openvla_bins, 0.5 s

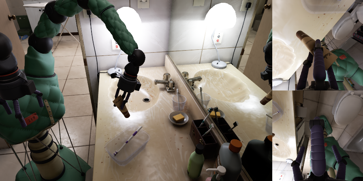R -370 83 644, 1 83 56, -61 45 -65, 102. L -80 69 923, -33 86 38, -23 32 -92, 27. Camera 725, -1 -83 -56

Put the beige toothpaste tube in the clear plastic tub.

128 128 128 128 128 128 255 138 159 81 177 156 80 25
